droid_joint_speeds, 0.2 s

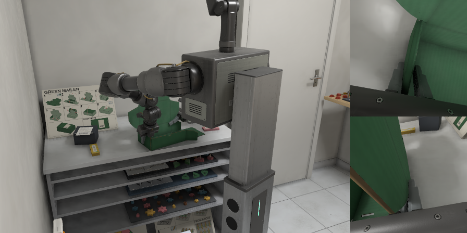R joints 72 37 -123 82 12 28 -116, 553 -119 67, 14 90 -40, 99 -15 2, 3. L joints 81 14 -118 104 -57 -41 -12, 514 99 29, 44 -6 -89, -12 -99 0, 19. Torso joints 836. Base. Camera -751 969 728, 71 -61 -34, -66 -75 -1

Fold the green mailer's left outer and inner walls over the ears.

[0.00, 0.00, 0.00, -0.01, 0.00, 0.00, 0.01, 1.00, -0.05, 0.02, -0.01, -0.01, 0.07, -0.11, -0.06, 0.91, -0.002, 0.001, 0.000, 0.00]
